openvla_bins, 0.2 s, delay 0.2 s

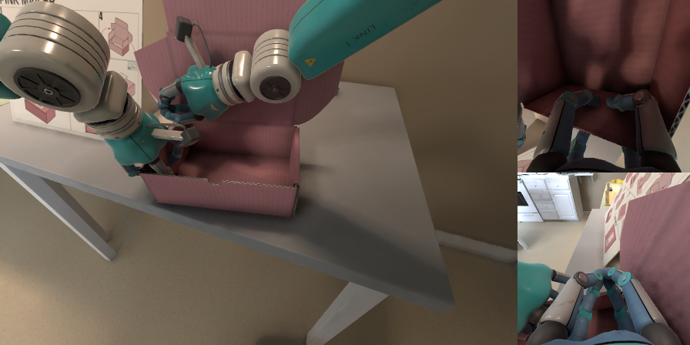R -166 -120 382, -89 10 45, 45 7 89, 0, tips 0 -6 124, 8 0 125, 0 6 125, -8 0 125. L -173 -14 387, 4 41 91, 60 72 -35, 12, tips 0 14 117, 15 0 118, 0 -11 117, -11 0 116. Base. Head 2 44. Camera 1097, 0 -72 -69

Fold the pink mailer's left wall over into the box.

127 134 133 128 128 128 0 128 128 128 128 128 128 128 128 128 128 128 128 128 128 128 128 128 128 0 128 128 128 128 128 128 128 128 128 128 128 128 128 128 128 128 128
